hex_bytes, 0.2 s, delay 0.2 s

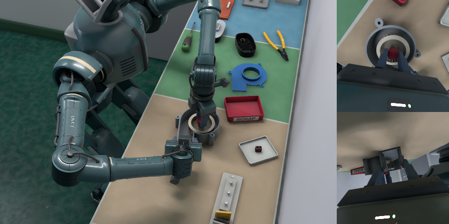R 35 1016 752, 9 57 81, -99 0 11, 55. L 93 1001 830, 0 100 0, 33 0 -95, 27. Base. Camera 1062, -2 76 65, 100 2 0

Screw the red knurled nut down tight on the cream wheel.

8008008008008008008DC8008008007FC7FDD41CDF800800800
